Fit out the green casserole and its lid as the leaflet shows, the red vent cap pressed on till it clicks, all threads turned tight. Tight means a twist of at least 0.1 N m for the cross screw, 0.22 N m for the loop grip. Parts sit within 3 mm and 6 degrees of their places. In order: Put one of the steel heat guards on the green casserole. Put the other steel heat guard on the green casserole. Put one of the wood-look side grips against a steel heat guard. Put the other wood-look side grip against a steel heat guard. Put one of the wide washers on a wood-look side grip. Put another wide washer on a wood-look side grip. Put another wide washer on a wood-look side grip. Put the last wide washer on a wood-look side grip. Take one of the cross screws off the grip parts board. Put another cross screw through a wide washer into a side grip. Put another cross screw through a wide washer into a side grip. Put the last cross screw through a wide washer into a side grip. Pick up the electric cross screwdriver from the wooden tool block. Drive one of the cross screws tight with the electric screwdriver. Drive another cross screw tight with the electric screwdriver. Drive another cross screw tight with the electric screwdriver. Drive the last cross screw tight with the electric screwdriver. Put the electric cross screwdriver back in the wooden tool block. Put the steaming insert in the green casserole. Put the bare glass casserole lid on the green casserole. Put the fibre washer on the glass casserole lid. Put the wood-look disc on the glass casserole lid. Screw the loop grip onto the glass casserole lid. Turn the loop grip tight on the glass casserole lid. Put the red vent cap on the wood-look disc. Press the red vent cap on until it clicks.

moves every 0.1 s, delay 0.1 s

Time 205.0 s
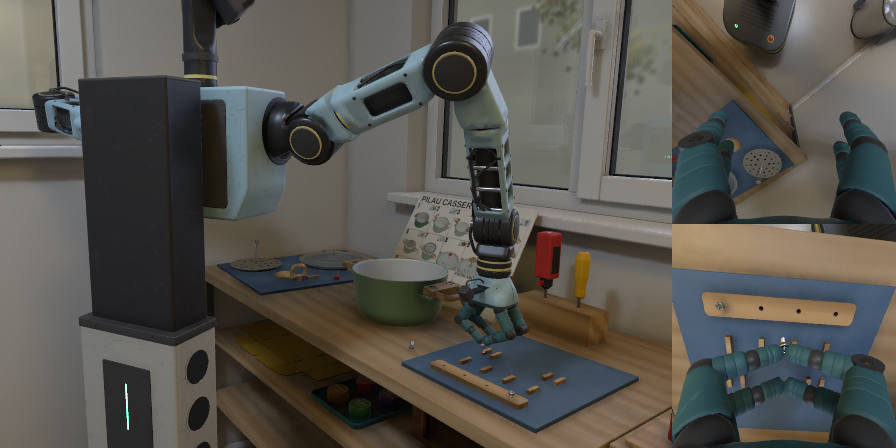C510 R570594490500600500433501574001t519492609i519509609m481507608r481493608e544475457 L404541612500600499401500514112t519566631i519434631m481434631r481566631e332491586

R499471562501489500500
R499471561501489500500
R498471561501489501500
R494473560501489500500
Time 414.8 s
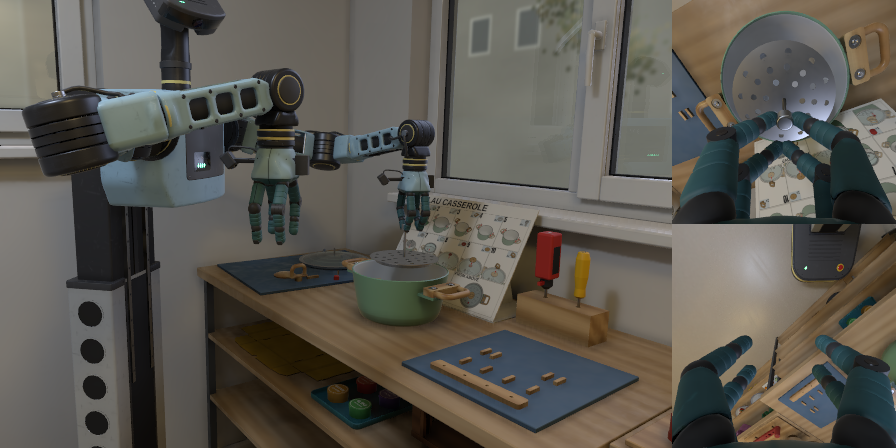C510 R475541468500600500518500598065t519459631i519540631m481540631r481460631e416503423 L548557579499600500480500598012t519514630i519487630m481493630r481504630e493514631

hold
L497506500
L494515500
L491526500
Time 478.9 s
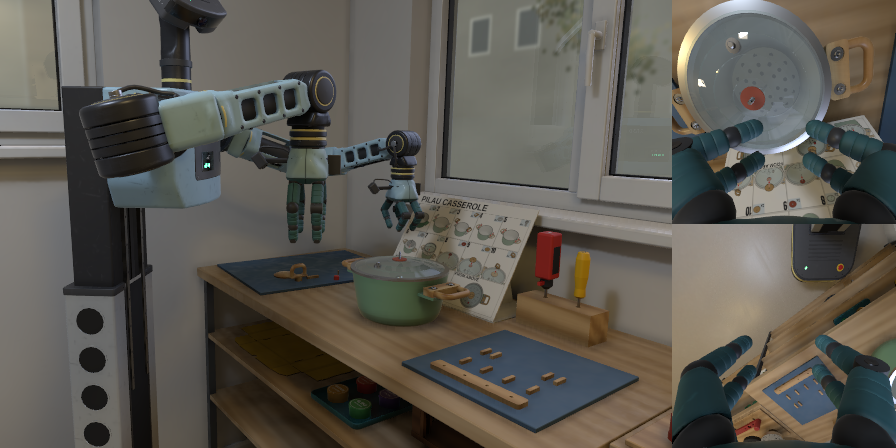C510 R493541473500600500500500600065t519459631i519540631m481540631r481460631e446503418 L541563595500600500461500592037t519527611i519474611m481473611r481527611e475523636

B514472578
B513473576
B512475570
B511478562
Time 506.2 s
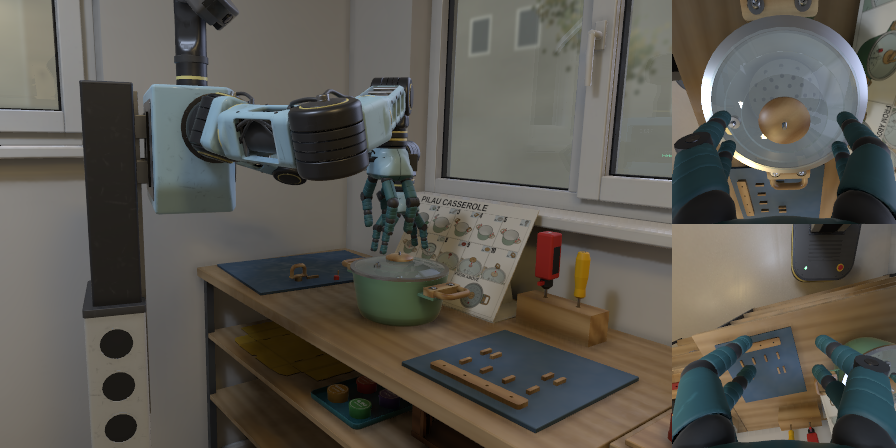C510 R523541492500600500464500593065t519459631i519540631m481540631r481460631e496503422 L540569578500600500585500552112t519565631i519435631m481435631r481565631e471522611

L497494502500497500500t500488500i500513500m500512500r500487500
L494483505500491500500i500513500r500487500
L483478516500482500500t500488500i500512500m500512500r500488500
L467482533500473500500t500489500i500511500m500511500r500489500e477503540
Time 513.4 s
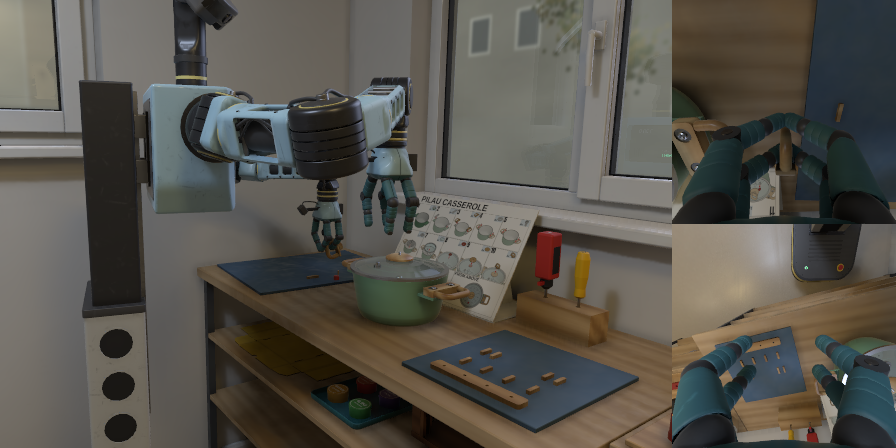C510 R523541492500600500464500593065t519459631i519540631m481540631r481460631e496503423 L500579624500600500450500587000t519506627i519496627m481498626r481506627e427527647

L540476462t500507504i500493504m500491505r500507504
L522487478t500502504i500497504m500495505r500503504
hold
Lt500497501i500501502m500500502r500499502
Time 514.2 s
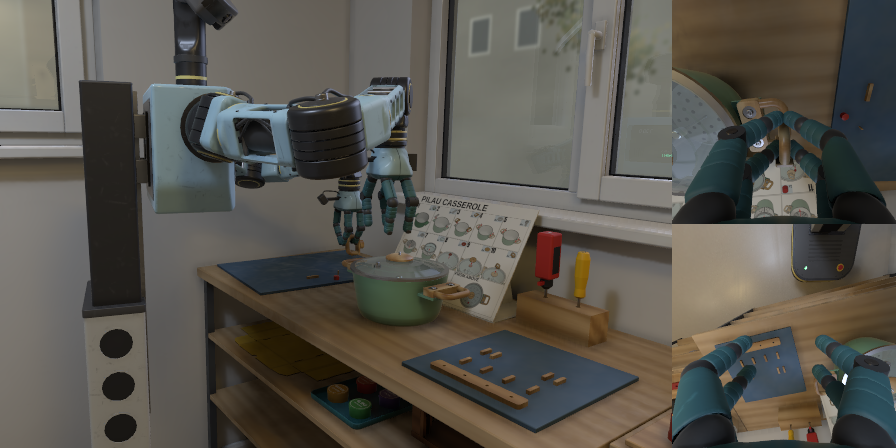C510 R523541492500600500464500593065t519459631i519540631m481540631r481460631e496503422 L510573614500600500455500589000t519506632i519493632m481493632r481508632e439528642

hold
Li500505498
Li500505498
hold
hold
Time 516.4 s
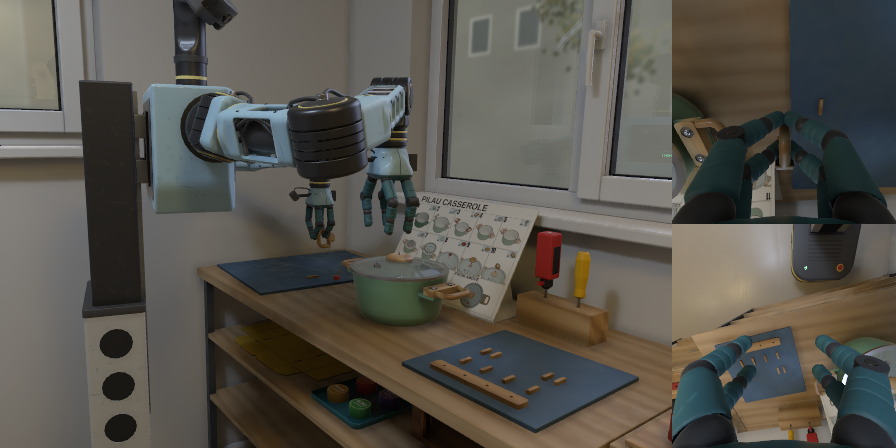C510 R523541492500600500464500593065t519459631i519540631m481540631r481460631e496503422 L487573636500600500455500589000t519506631i519494631m481494631r481508630e412519652

L469504528
L469507528
L469510527
L470513527
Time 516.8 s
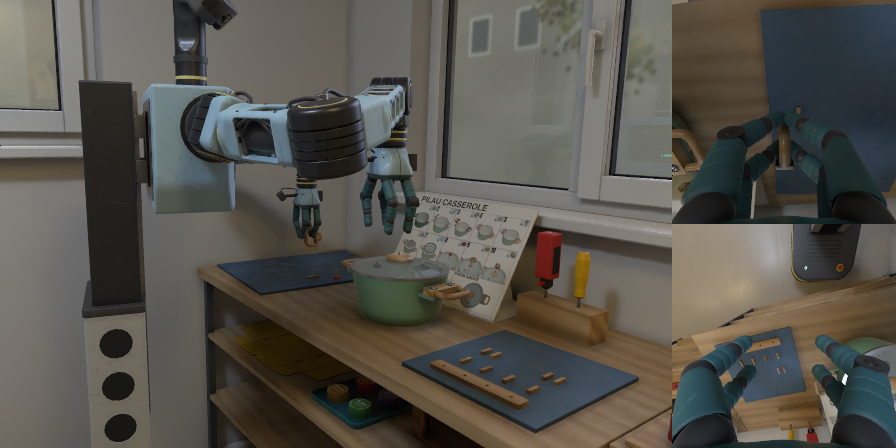C510 R523541492500600500464500593065t519459631i519540631m481540631r481460631e496503422 L478575646500600500455500589000t519506631i519494631m481494631r481508630e402512653

L471516526
L471518526i500503499
L471519526i500503499
L472518526t500498499i500503499
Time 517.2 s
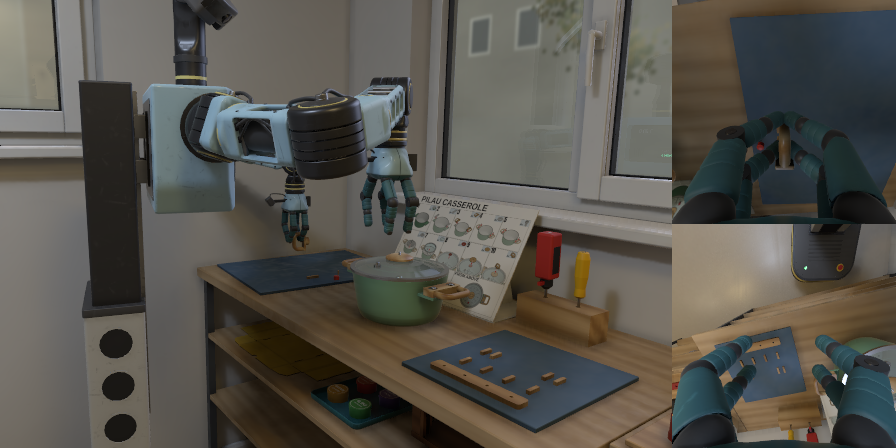C510 R523541492500600500464500593065t519459631i519540631m481540631r481460631e496503423 L469581654500600500455500589000t519506631i519493631m481494631r481508630e395506653

L472518526i500503498
L472519525
L472519525
L475521522
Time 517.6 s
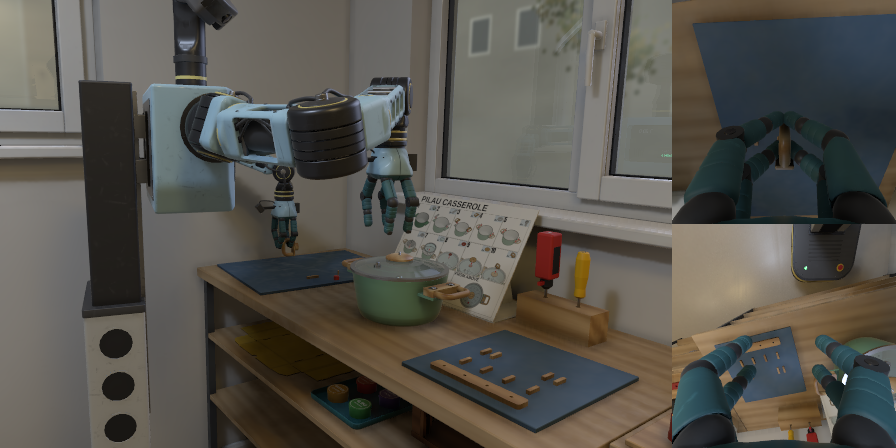C510 R523541492500600500464500593065t519459631i519540631m481540631r481460631e496503423 L460587663500600500455500589000t519506631i519493630m481494631r481508630e391501652

L480523517
L487523511
L493521505
L497517502
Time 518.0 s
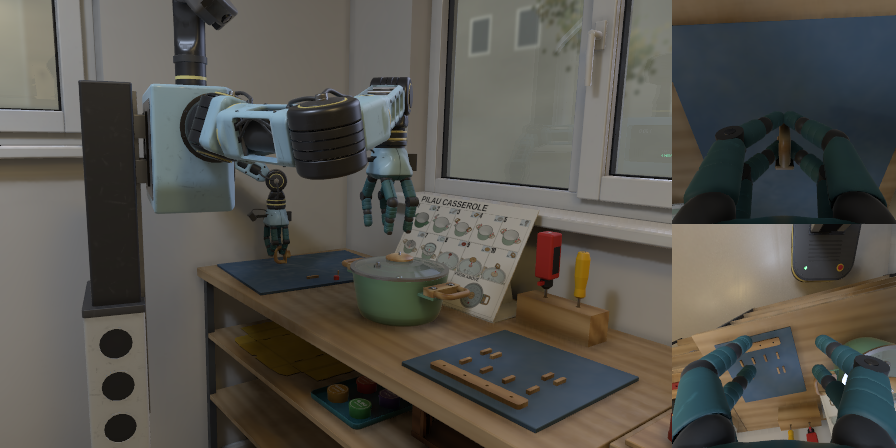C510 R523541492500600500464500593065t519459631i519540631m481540631r481460631e496503423 L455595668500600500455500589000t519506631i519493630m481494631r481508630e391502652

L498514500
L499510499
L499506499
hold
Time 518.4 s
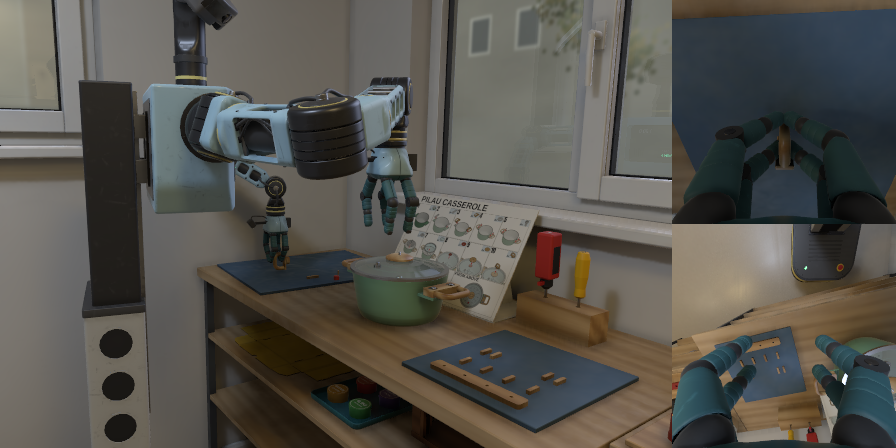C510 R523541492500600500464500593065t519459631i519540631m481540631r481460631e496503423 L455599668500600500455500589000t519506631i519493630m481494631r481508630e391504652

hold
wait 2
L499500499
L499502499
L499503499
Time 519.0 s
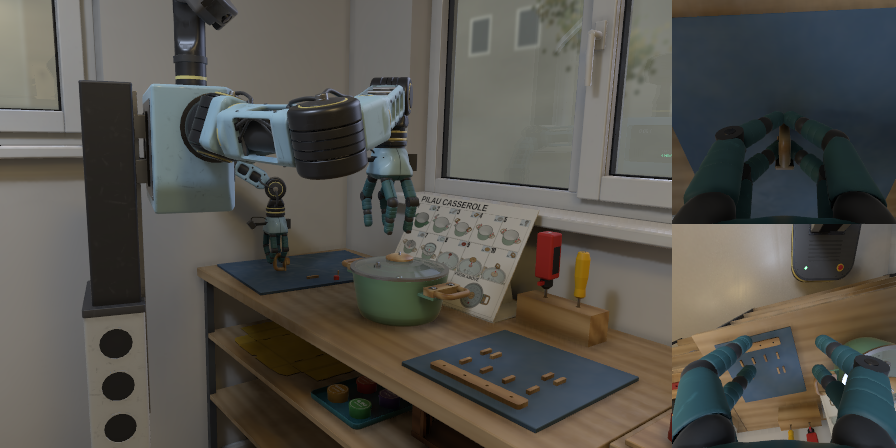C510 R523541492500600500464500593065t519459631i519540631m481540631r481460631e496503423 L455599668500600500455500589000t519506631i519493630m481494631r481508630e392504652

L500504500
L500504500
L500504499
L499504499
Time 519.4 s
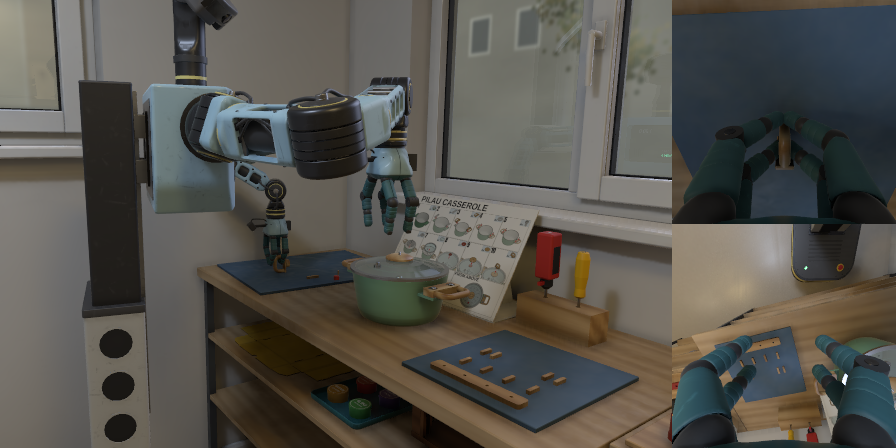C510 R523541492500600500464500593065t519459631i519540631m481540631r481460631e496503423 L455601668500600500455500589000t519506631i519493630m481494630r481508630e392505652

L499503499
Lr500496499
hold
hold
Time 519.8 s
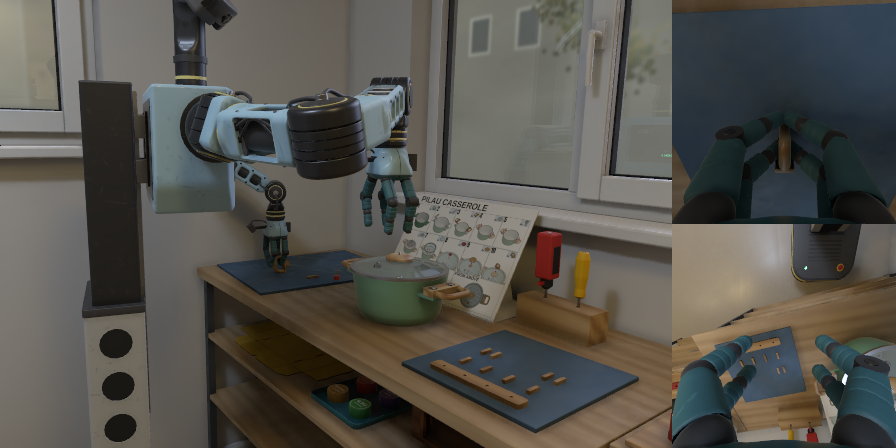C510 R523541492500600500464500593065t519459631i519540631m481540631r481460631e496503423 L455602668500600500455500589000t519506631i519493630m481494630r481507631e392505652

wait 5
L500501500
hold
L501501500
L502500501
L504499501
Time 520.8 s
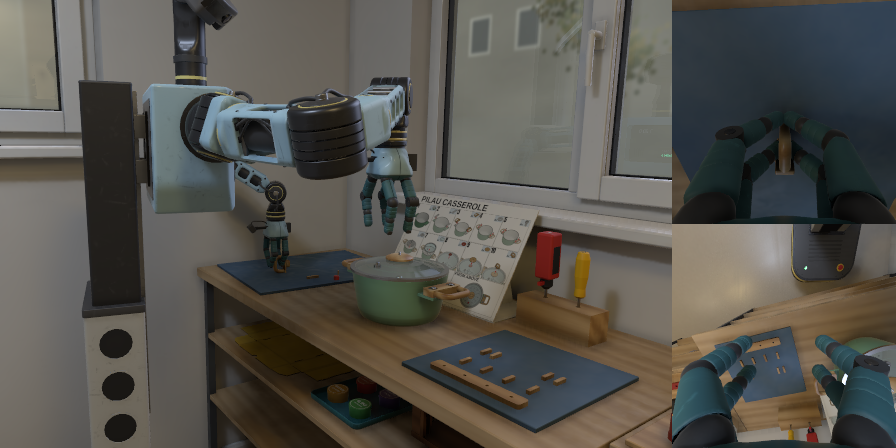C510 R523541492500600500464500593065t519459631i519540631m481540631r481460631e496503423 L455602668500600500455500589000t519506631i519493630m481494630r481507631e393506652

L505498502
L505498502
L505499502
L505500502
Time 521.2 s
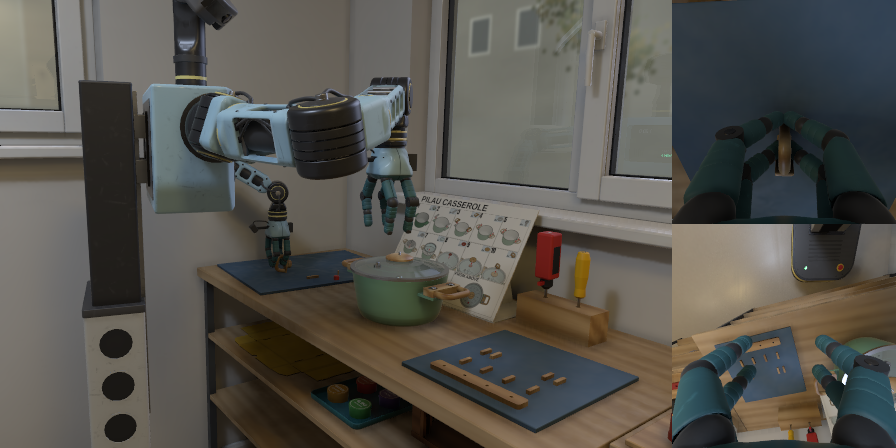C510 R523541492500600500464500593065t519459631i519540631m481540631r481460631e496503423 L457602669500600500455500589000t519506631i519493630m481494630r481507631e393507653

L505500503
L505500503
L505500503
L505501502
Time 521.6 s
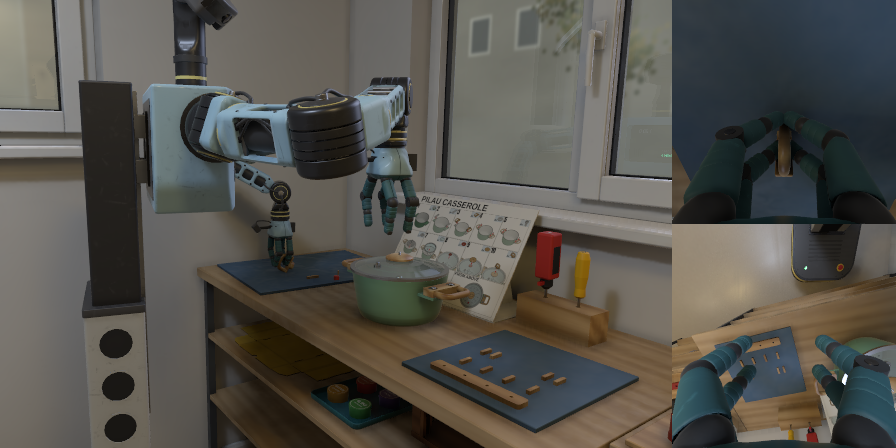C510 R523541492500600500464500593065t519459631i519540631m481540631r481460631e496503423 L459602670500600500455500589000t519506631i519493630m481494630r481507631e395509653

L505501502
L505502502m500503499
L505501502
L504501502
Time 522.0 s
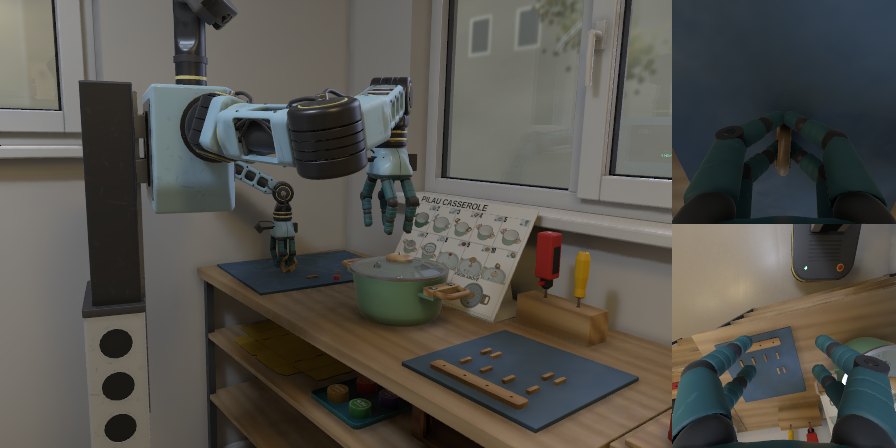C510 R523541492500600500464500593065t519459631i519540631m481540631r481460631e496503423 L461603671500600500455500589000t519506631i519493630m481494631r481507631e396511653

L504500502
L503500502
L503499502m500503498r500497498
L503499501t500498499
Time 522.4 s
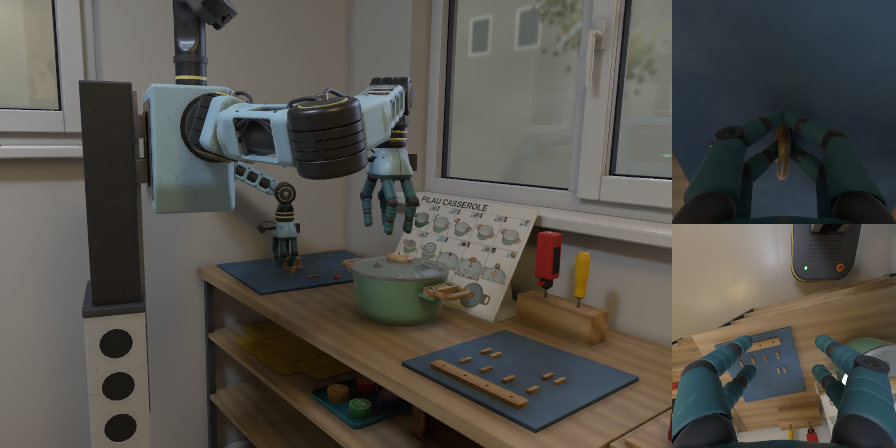C510 R523541492500600500464500593065t519459631i519540631m481540631r481460631e496503423 L462603671500600500455500589000t519506631i519493630m481494631r481507631e397512653

L504499501
L504500501
L504500501r500497499
L503500501
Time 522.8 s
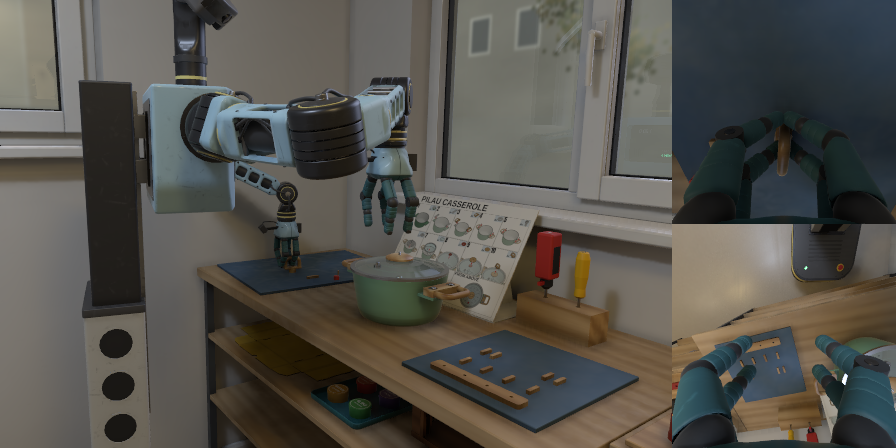C510 R523541492500600500464500593065t519459631i519540631m481540631r481460631e496503423 L464603672500600500455500589000t519506631i519493630m481494630r481507630e398514653

L502500501
L502501501
L502501501
hold
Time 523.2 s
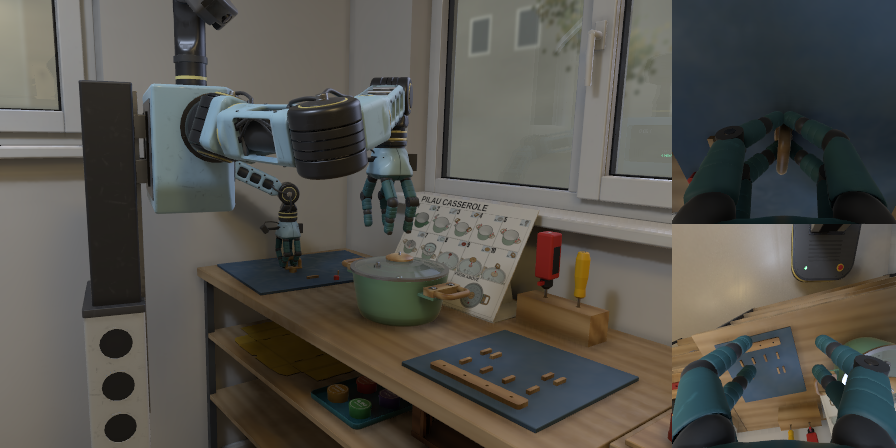C510 R523541492500600500464500593065t519459631i519540631m481540631r481460631e496503423 L465603673500600500455500589000t519506631i519493630m481494630r481507630e399515653

L501500500
L501500500t500495498i500508497m500507497r500493497
Lt500490495i500516492m500515493r500485493
Lt500491496i500514494m500513494r500487494
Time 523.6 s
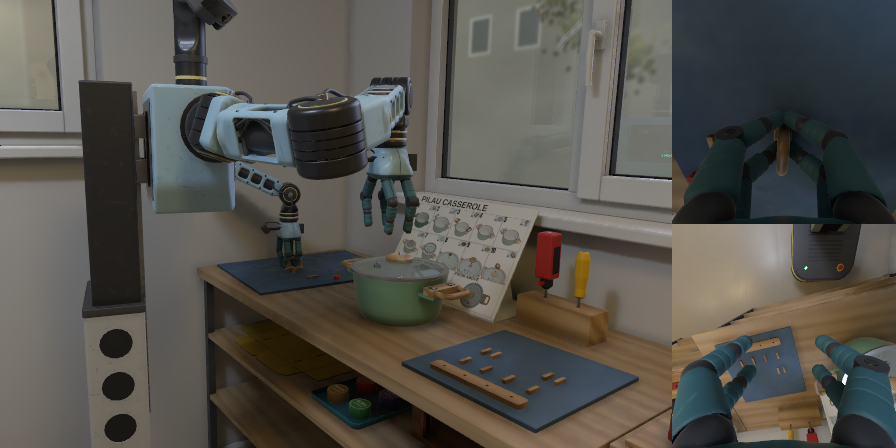C510 R523541492500600500464500593065t519459631i519540631m481540631r481460631e496503423 L465604673500600500455500589000t519506630i519494630m481495630r481507630e399515653

hold
hold
Lt500491496i500514493
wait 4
Lt500493497i500512494m500510495r500490495
Lt500504500i500500499m500499499r500501499
Lt500516501i500485501m500484501r500515501
Lt500517501i500479501m500478501r500520501
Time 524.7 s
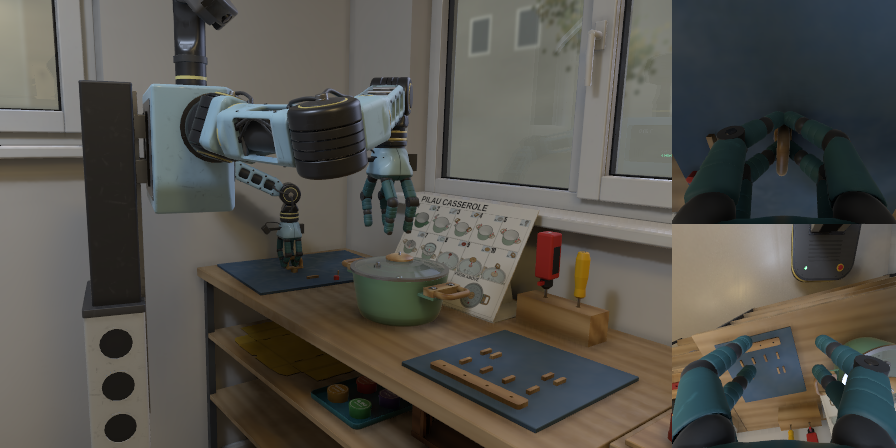C510 R523541492500600500464500593065t519459631i519540631m481540631r481460631e496503423 L465604673500600500455500589001t519510631i519492630m481493630r481509630e399515653

Lt500518500m500479501
Lt500510500m500482501
Lm500493500r500505500
Lm500498500
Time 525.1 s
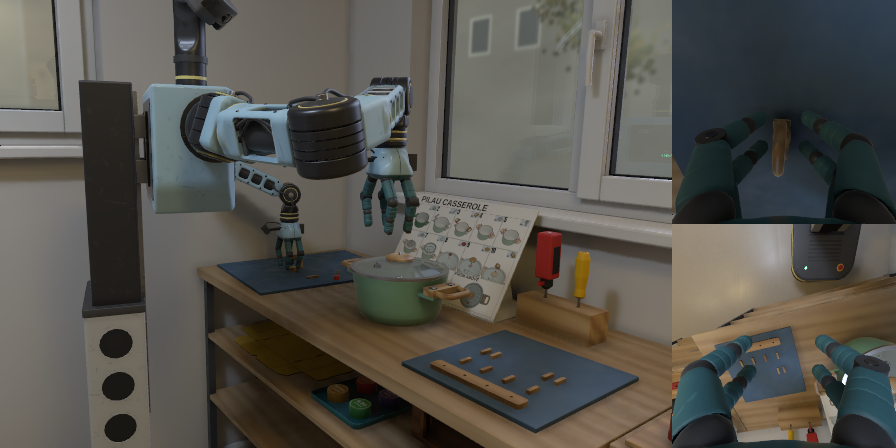C510 R523541492500600500464500593065t519459631i519540631m481540631r481460631e496503423 L465604673500600500455500589037t519527631i519474631m481471631r481526631e399515653

Lm500501500
L500500500
L502502501
L505503502m500501500
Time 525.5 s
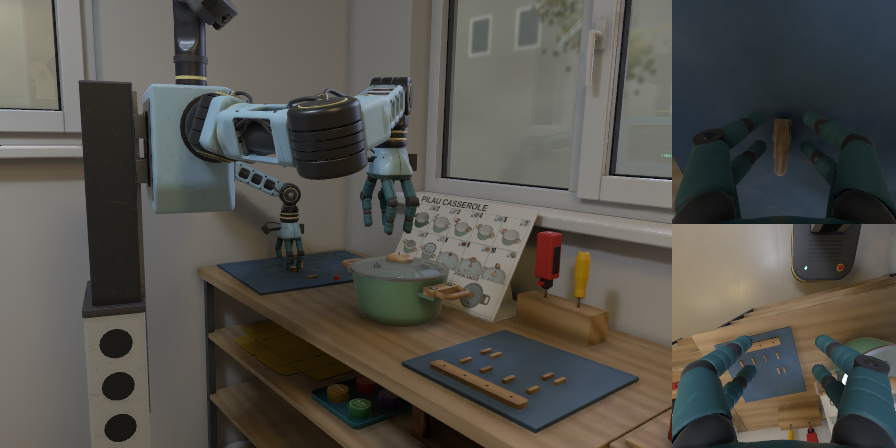C510 R523541492500600500464500593065t519459631i519540631m481540631r481460631e496503423 L466604673500600500455500589038t519527631i519473631m481472631r481527631e400516652

L507504502
L507504502
L506504502
L505503501
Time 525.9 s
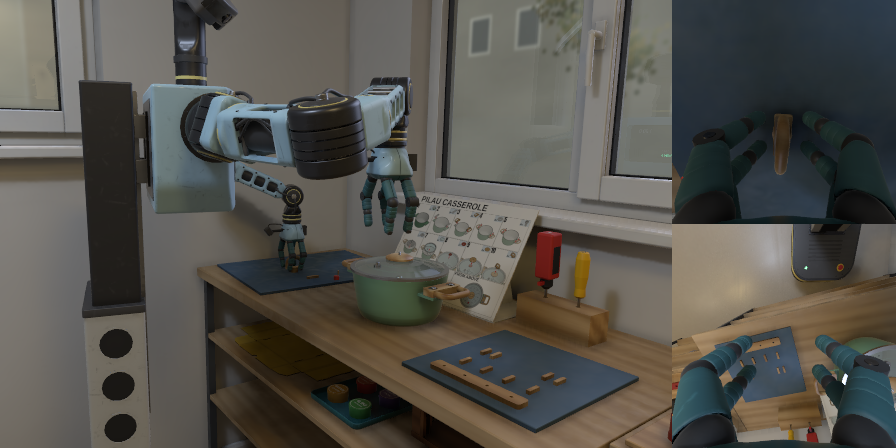C510 R523541492500600500464500593065t519459631i519540631m481540631r481460631e496503423 L468605674500600500455500589038t519527631i519473631m481473631r481527631e402518652

L504502501
hold
hold
hold
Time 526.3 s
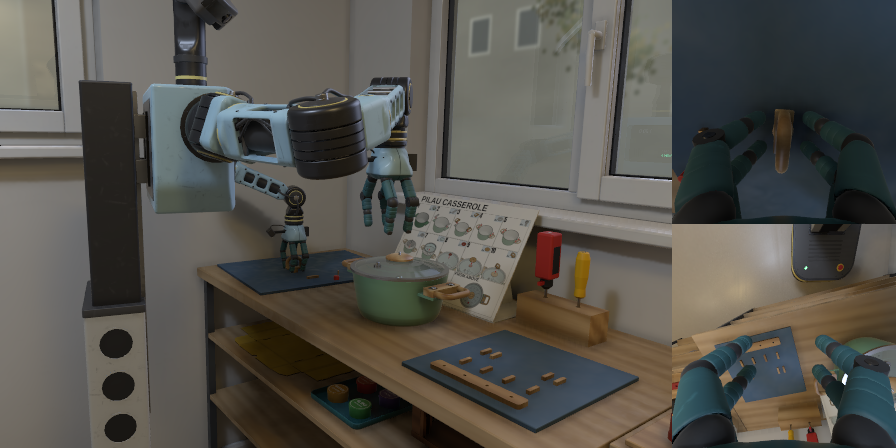C510 R523541492500600500464500593065t519459631i519540631m481540631r481460631e496503423 L469606674500600500455500589038t519527631i519473631m481473631r481527631e403519652

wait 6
L499499499500503500500
L499499498500506500500
L499499498500506500500
hold
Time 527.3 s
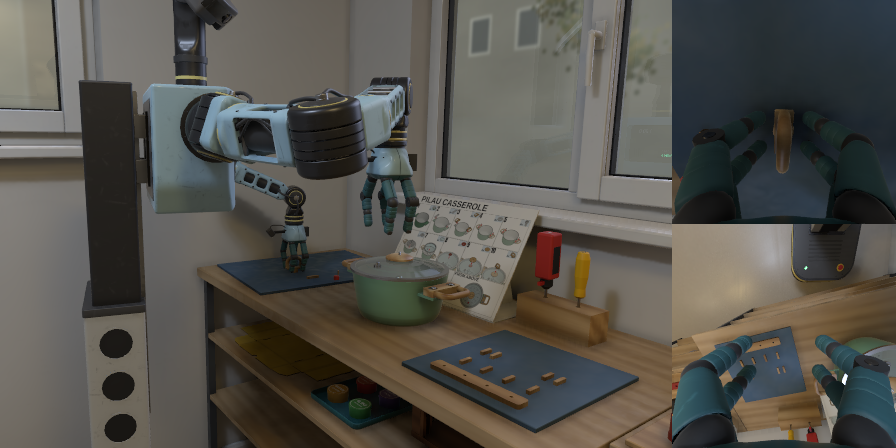C510 R523541492500600500464500593065t519459631i519540631m481540631r481460631e496503423 L469606674500600500459500591038t519527631i519473631m481473631r481527631e403519652

hold
hold
Lt500495500i500506500m500505500r500495500
hold
Lt500495500m500505500r500495500
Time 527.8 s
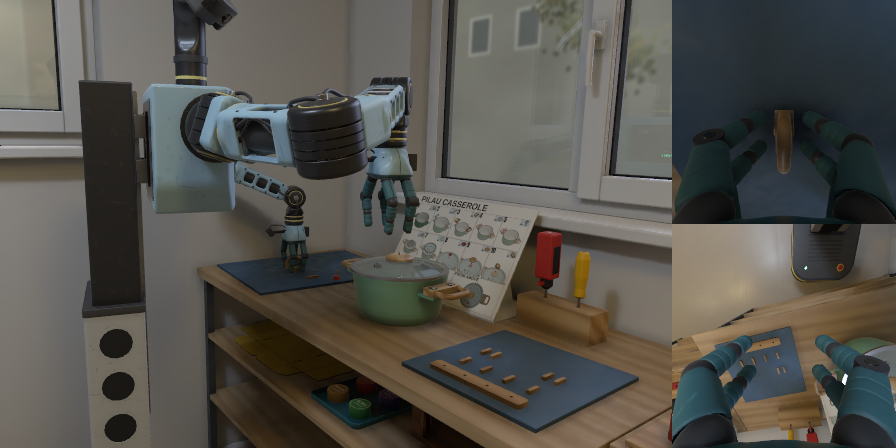C510 R523541492500600500464500593065t519459631i519540631m481540631r481460631e496503423 L469606674500600500460500592034t519525631i519475631m481474631r481525631e403519652

Lt500495500i500506500m500505500r500495500
Lt500495500i500506500m500505500r500495500
Lt500495500i500506500m500505500r500495500
Lt500495500i500506500m500505500r500495500
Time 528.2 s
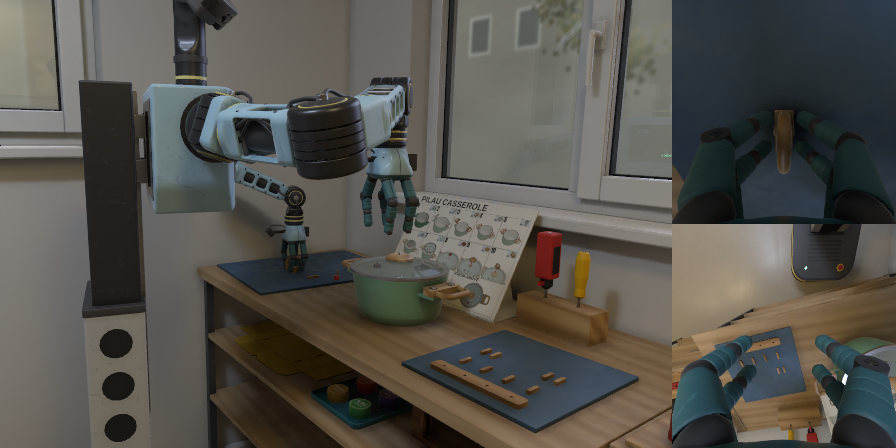C510 R523541492500600500464500593065t519459631i519540631m481540631r481460631e496503423 L469606674500600500460500592021t519519631i519482631m481480631r481520631e403519652

Lt500495500i500506500m500505500r500495500
Lt500500499i500501499m500505500r500495500
Lt500495498i500508497m500505498r500494498
Lt500487495i500520491m500517493r500483493
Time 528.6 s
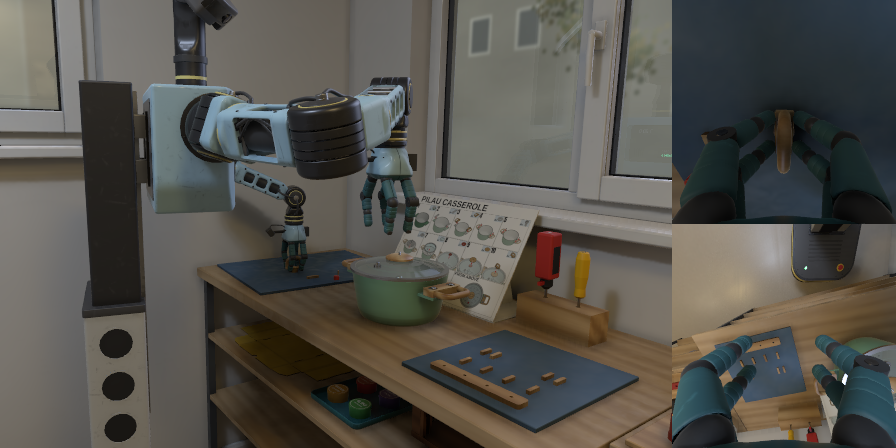C510 R523541492500600500464500593065t519459631i519540631m481540631r481460631e496503423 L469606674500600500460500592018t519517631i519484632m481483632r481517632e403519652

Lt500480491i500530484m500527485r500472485
Lt500479490i500532482m500530483r500470483
hold
hold
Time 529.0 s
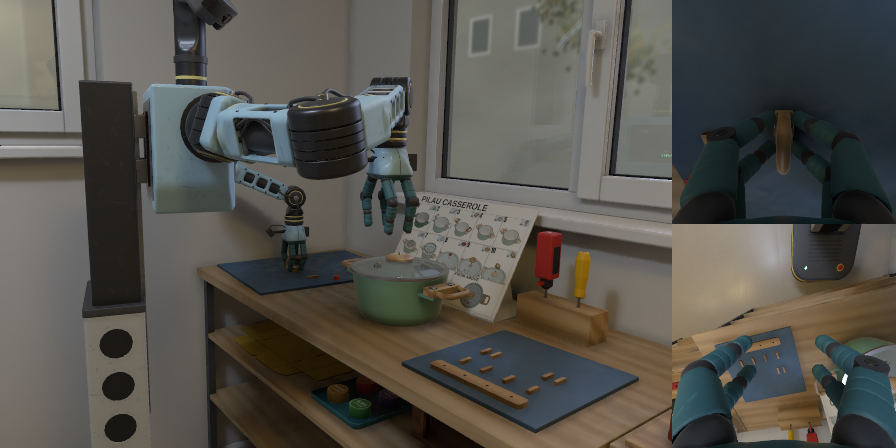C510 R523541492500600500464500593065t519459631i519540631m481540631r481460631e496503423 L469606674500600500460500592014t519515630i519485631m481485630r481515631e403519652

L499493499
L499488499
L499488499
hold
